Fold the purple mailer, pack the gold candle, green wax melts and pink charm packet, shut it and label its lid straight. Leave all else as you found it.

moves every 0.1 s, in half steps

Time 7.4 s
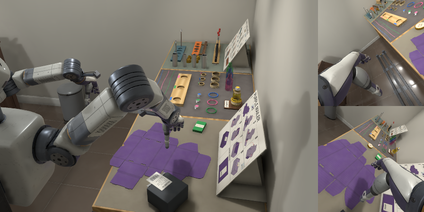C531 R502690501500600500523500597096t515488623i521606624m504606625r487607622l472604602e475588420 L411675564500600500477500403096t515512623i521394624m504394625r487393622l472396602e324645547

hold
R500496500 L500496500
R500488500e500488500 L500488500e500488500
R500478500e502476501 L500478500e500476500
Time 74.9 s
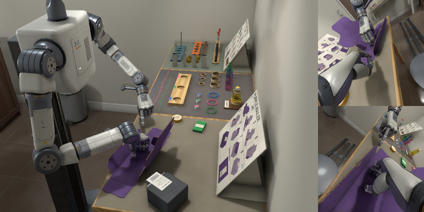C531 R463728523500600500528500596040t515519624i521574625m504574625r488575622l473577609e387679462 L470724581504598481480519596000t533422595i529390622m505460564r490462559l478463554e416646667

hold
hold
hold
L498500499
L497500498
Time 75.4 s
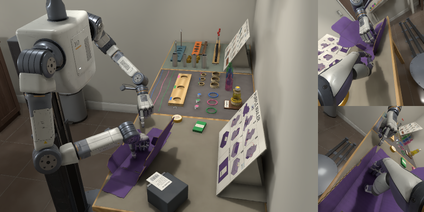C531 R463728523500600500528500596040t515519624i521574625m504574625r488575622l473577609e387679462 L470724581504598482481519596000t533422595i529391622m505460564r490462559l478463554e416646667

hold
hold
R500488500 L479512491498510499500
R499474497500502500500i500499500 L460524481497520501500
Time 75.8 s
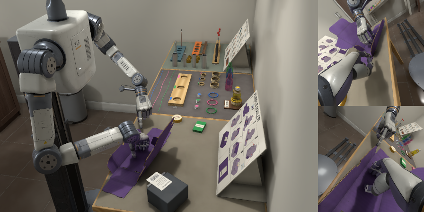C531 R463727523500600500528500596040t515519624i521575625m504574625r488575622l473577609e387679462 L467726579503598481485520597000t533422595i529391622m505460564r490462559l478463554e416647667

R505472482500508500500 L461526469497518501500
R507478464500516500500 L474524463498512499500
R509488446500526500500 L488520461
R509498439500528500500i500501500 L497516462500502500500
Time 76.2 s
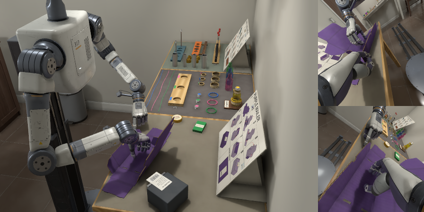C531 R465723515501600500541500591040t515519624i521574625m504574625r488575622l473577609e384678459 L462730572502598480493521598000t533422595i529391622m505460564r490462559l478463554e415653663

R508512452500520500500 L498508477
R504522472500512500500 L500502493
R502526489
R500526500
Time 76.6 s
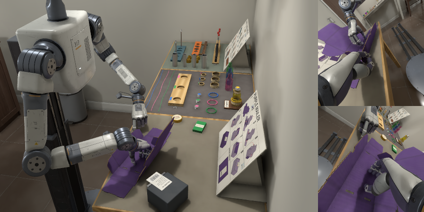C531 R465727509500600500548500588040t515519624i521575625m504574625r488575622l473577609e381677457 L462731570502598480493520598000t533422595i529391622m505460564r490462559l478463554e415655661

R499516502
R500506500
hold
Rt500500501
L503502499
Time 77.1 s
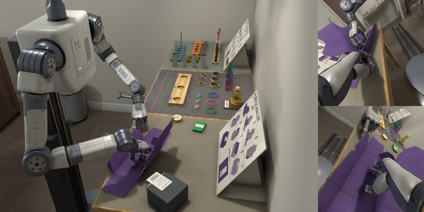C531 R465728509501600500548500588040t515519624i521575625m504574625r488575622l473577609e381677457 L462731570502598480493520598000t533422595i529391622m505460564r490462559l478463554e415655661

L518502498
L534500496500502500500
L542498492500504500500
L543498486502504501500
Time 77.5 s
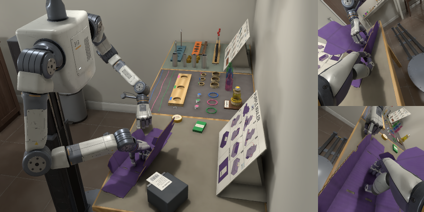C531 R465728509500600500548500588040t515520625i521575625m504574625r488575622l473577609e381677457 L468731569501598480495520598000t533422595i529391622m505460564r490462559l478463554e419657658

L540498479503506499500
Rt500499500 L537498474503508499500
L528498468503508499500
L522498467503506499500i500499499
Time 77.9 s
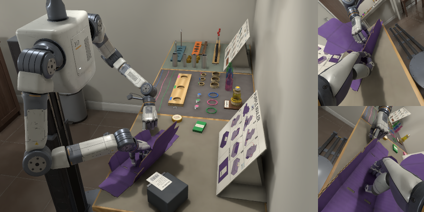C531 R465728509500600500548500588040t514519625i521575625m504574625r488575622l473577609e381677457 L475731564500598481499519598000t533422595i529391622m505460564r490462559l478463554e426661653

L513498477502504501500
L504500491
Li499499500
Rt502501500
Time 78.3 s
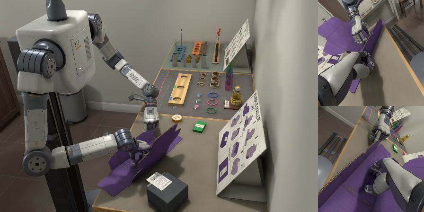C531 R465728509501600500548500588041t514519625i521575625m504574625r488575622l473577609e381677457 L476731561499598482501518598000t533422595i529390621m505460564r490462559l478463554e428663650

hold
Li500499500
Rt503501500 L498500506498500499500
L490498522491498499500
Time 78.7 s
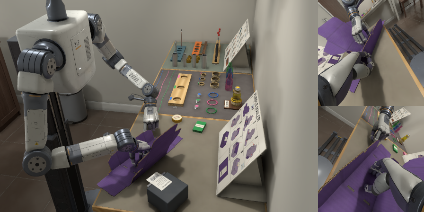C531 R466728509501600500548500588041t514519624i521575625m504574625r488575622l473577609e381677457 L476731561500598481501519598000t533422595i529389621m505460564r490462559l478463554e428663651

L488500533481496499500i500501500
L492508531471494500500e455498506
L500514522465492498500e451516487
L504516515462492499500
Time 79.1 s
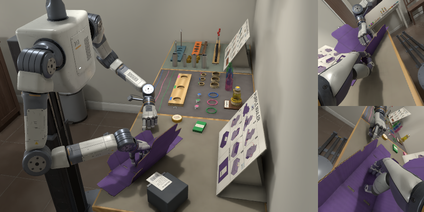C531 R465728509501600500548500588041t515519624i521575625m504574625r488575622l473577609e381677457 L475732567502592460497540592000t533422595i529390621m505460564r490462559l478463554e419662652

L512516511465494498500
Rt502501500 L524508499479496498500
L532502488494500498500
Rt502501500 L533498483504506501500
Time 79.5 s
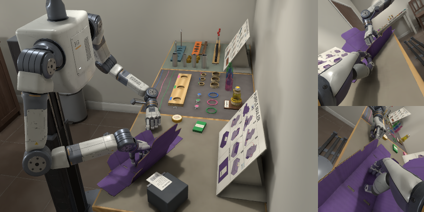C531 R465728509501600500548500588040t515519624i521575625m504574625r488575622l473577609e381677457 L480733565503586449496551586000t533422595i529391621m505460564r490462559l478463554e417667646

L530496479509510501500
L529492478512512501500
L524492482510510499500
L511496491i500498500
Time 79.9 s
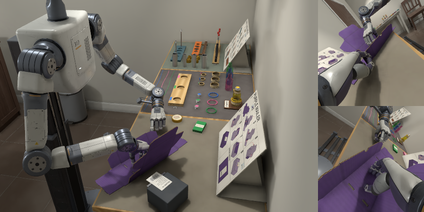C531 R466728509500600500548500588040t516519624i521575625m504574625r488575622l473577609e381677457 L485732562499589455502545589000t533422595i529391622m505460564r490462559l478463554e426668644

L502500497502502501500
Ri500499500 Li500498499
Rt501501500 Li500498499
hold
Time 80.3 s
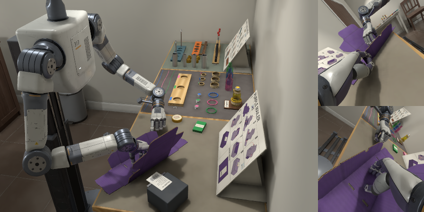C531 R465728509501600500548500588040t516519624i521574625m504574625r488575622l473577609e381677457 L485732562498589455503545589000t533422595i529391622m505460564r490462559l478463554e427668644

Rt500501500
L501498498
hold
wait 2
R500506500
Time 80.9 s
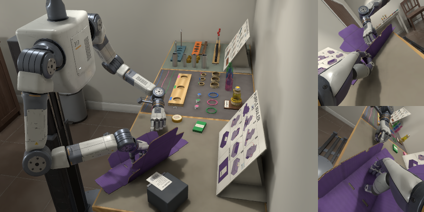C531 R465728509500600500548500588039t515520624i521574625m504574625r488575622l473577609e381677457 L485732562498589455502545589000t533422595i529390621m505460564r490462559l478463554e427668644

R500512500
R500516500i500501500
R500520500t499500500 L504502498i500499499
Re493504510 L514504497497504501500
